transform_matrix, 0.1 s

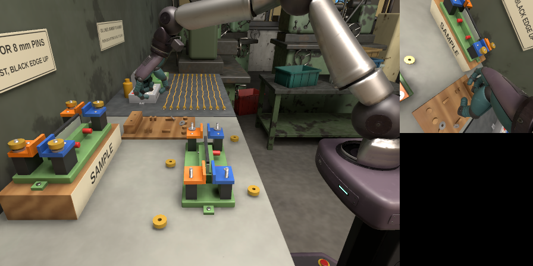R 629 -252 157, -16 -22 -96, 90 37 -23, 20, tips 17 22 106, 17 72 107, 7 43 75, -10 40 66, -22 39 59. Base. Camera 502 531 408, -3 -90 -44, -100 2 1
matrix: -0.410 0.898 -0.161 0.629 0.902 0.373 -0.217 -0.252 -0.135 -0.234 -0.963 0.157; gripper: 0.020; thumb: 0.017 0.022 0.106; index: 0.017 0.072 0.107; middle: 0.007 0.043 0.075; ring: -0.010 0.040 0.066; little: -0.022 0.039 0.059
base: 0.000 0.000 0.000

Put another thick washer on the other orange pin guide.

matrix: -0.041 0.986 -0.162 0.614 0.991 0.020 -0.130 -0.246 -0.124 -0.166 -0.978 0.160; gripper: 0.021; thumb: 0.016 0.021 0.107; ring: -0.010 0.041 0.066; little: -0.021 0.039 0.059
